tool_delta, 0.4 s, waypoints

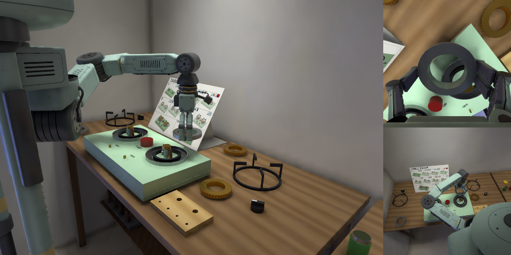R -7 307 870, 1 100 1, -8 1 -100, 105. Base. Camera 445, 1 31 95, 100 -3 0

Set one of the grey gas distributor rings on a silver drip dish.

R421554503499499500490
